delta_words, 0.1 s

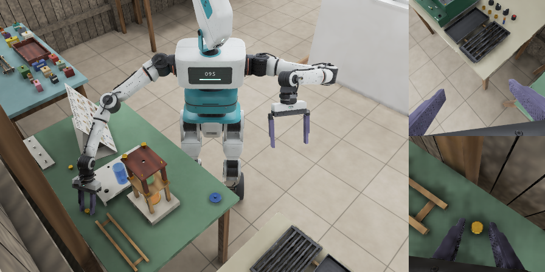R -606 1370 850, -14 90 -41, -94 1 33, 47. L 320 982 913, 7 87 -50, -99 0 -14, 128. Base. Camera 2112, -2 72 70, 100 3 0

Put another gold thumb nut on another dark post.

R down 1 tipleft 1 close 39 L right 0 B500500500
